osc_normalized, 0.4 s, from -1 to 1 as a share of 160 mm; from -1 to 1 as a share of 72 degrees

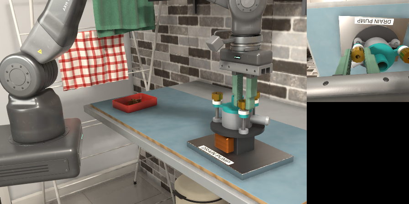R 566 -243 167, 0 0 -100, -44 90 0, 24. Camera 257 -953 408, 13 95 -29, 99 -16 -6

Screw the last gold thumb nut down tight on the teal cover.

[-0.002, 0.001, 0.000, -0.001, 0.001, -0.391, 0.29]
